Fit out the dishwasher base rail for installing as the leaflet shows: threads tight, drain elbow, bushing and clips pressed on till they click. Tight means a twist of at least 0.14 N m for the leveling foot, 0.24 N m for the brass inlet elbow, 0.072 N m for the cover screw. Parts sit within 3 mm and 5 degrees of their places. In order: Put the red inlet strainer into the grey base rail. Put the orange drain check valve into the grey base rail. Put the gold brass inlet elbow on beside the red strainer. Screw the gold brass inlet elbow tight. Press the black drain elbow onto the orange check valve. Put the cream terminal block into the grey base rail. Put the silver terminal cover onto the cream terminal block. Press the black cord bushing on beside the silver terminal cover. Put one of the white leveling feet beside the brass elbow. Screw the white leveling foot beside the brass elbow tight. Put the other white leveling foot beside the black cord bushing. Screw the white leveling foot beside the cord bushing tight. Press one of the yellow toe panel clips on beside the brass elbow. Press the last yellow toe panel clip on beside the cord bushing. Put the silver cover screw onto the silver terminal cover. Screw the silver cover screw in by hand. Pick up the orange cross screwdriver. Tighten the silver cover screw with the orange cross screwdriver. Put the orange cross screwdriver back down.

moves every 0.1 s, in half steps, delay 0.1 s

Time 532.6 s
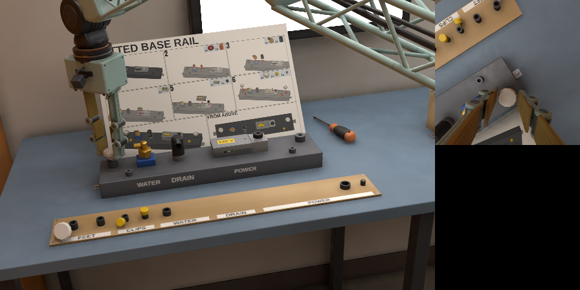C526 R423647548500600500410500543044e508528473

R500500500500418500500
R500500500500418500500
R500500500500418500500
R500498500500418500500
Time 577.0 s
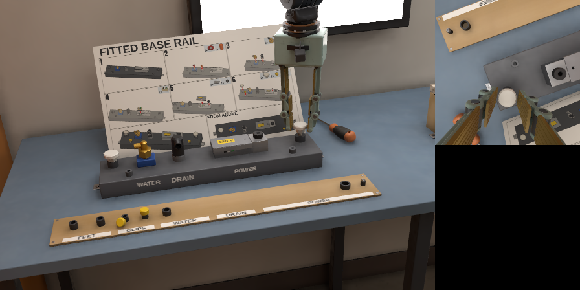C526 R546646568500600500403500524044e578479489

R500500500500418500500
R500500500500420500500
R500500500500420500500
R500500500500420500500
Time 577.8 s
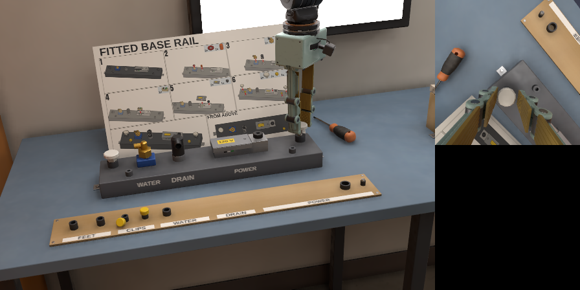C526 R546646568500600500443499418044e578479490

R500500500500420500500
R500500498502420500500
R500500498502420500500
R500500500500418500500
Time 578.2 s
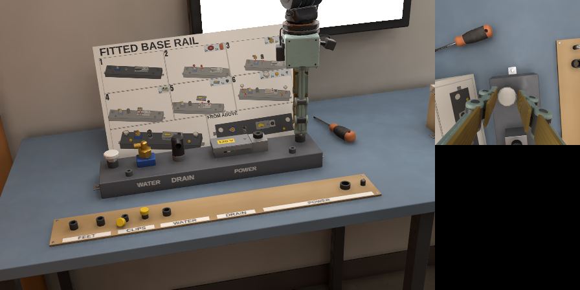C526 R546646568500600500500500400044e578479490

R500500502500418500500
R500500500500432500500
R500498500500464500500
R500500500
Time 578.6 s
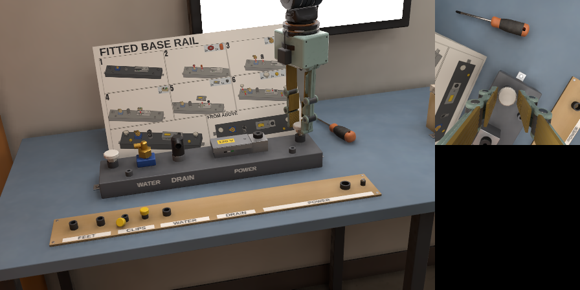C526 R546646568500600500555500416044e578479490

hold
R500500500500502500485
hold
R500500500
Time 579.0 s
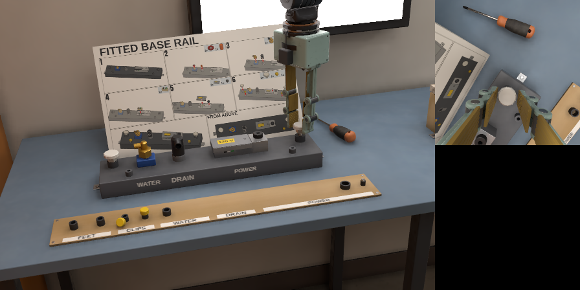C526 R546646568500600500558500419044e578479490

hold
hold
hold
hold
R500500498500500500504
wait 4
R500500498500532500500
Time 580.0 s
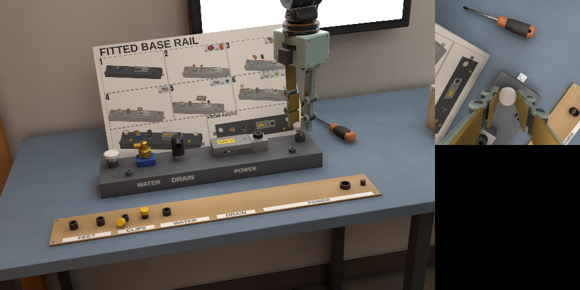C526 R546646568500600500558500418036e578479490

R500500498500566500500
R500500498500582500500
R500500498500584500500
R500500498500586500500
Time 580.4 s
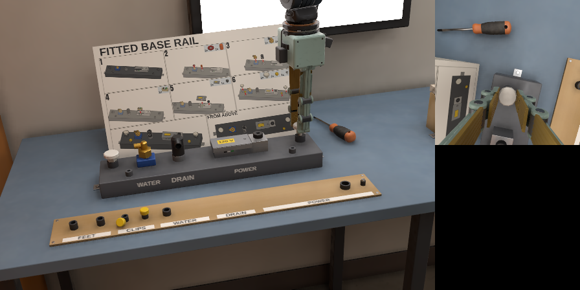C526 R546646568500600500516500401036e578479490

R500500498500584500500
R500500498500582500500
R500500498500582500500
R501500496500584500500
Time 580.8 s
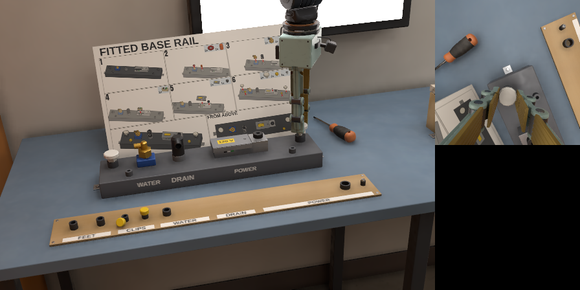C526 R546646568500600500456500410036e578479490

R501500496500582500500
R501500496498582500500
R501500496498582500500
R501500496498582500500
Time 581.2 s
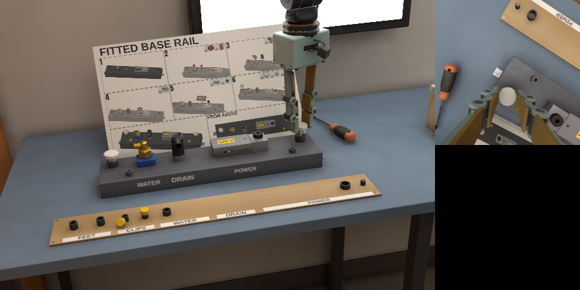C526 R546646569500600500413500452036e578479490

R501500496498582500500
R501500496498582500500
R499500496500582500500
R499500496500582502500
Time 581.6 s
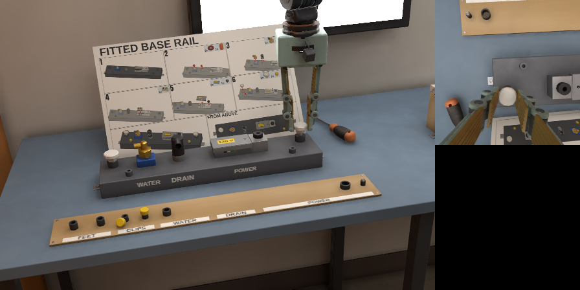C526 R546646569500600501400500510036e577479490

R499500496500582502500
R499500496498582502500
R499500496498582502500
R499500496500582502500
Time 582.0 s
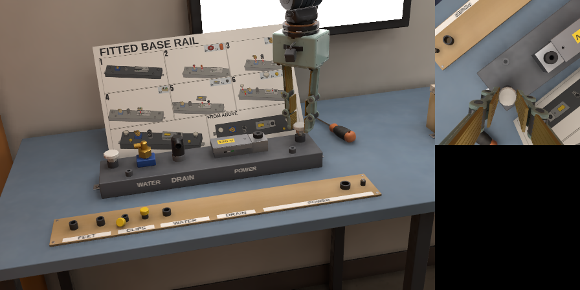C526 R546646569500600500424500564036e577479490

R499500496500582502500
R498500498500582502500
R498500498500584502500
R497500497500584502500
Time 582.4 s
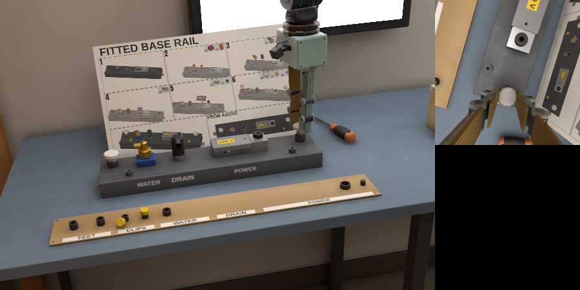C526 R546646568500600500474500596036e577479490

R497500497500582502500
R497500497500582500500
R498500498500582500500
R498500498500582502500
